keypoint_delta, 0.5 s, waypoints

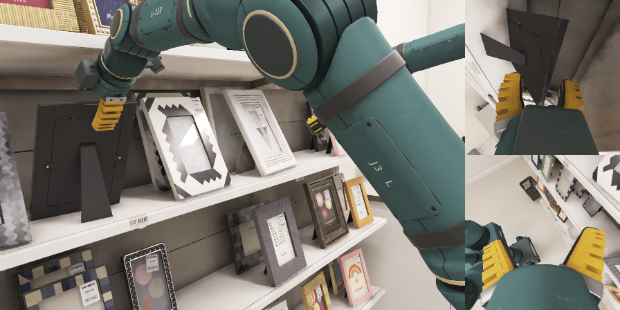R 200 72 881, -64 67 -39, -50 3 87, 87. L -248 5 778, -57 54 62, -37 -84 40, 60. Camera 1376, 0 13 99, 100 2 0

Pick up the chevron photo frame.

R500500500504499496498500503 L469522535500503497497496501
